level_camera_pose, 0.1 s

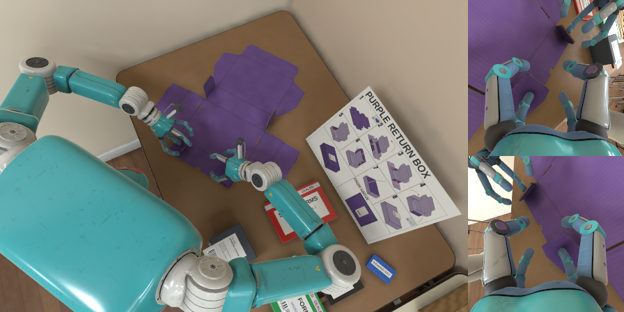R -53 933 298, -65 65 39, 56 76 -33, 68, tips 0 -41 123, 40 0 123, 0 40 123, -40 0 123. L -180 935 372, 64 66 -40, 57 -75 -34, 69, tips 0 42 123, 41 0 123, 0 -40 123, -41 0 123. Base. Camera 1018, -1 94 33, 100 1 0
R487733324435565539556576467068t500500500i500500500m500500500r500500500 L455734343564566460557425466069t500500500i500500500m500500500r500500500 B500500500

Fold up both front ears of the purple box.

R484737326431560541552580469067t500501500 L458737342567561458552421469065t500497500i496500500m500503500r504500500
